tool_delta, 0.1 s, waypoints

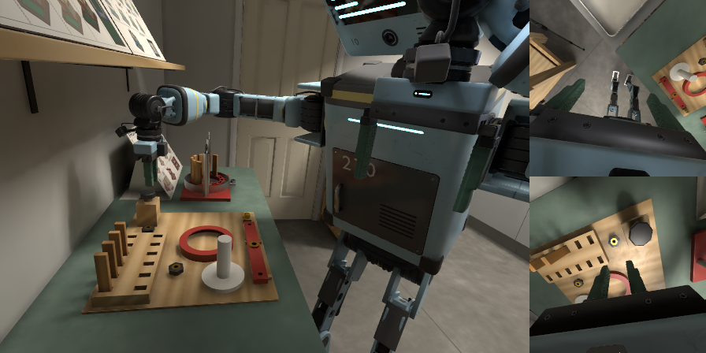R -306 311 766, 0 100 0, -4 0 100, 30. L 186 110 324, 0 100 0, -69 0 72, 110. Base. Camera 494, 3 34 94, 100 -8 0

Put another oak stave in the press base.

R516408496500500491500 L499501500500500500500 B500500500
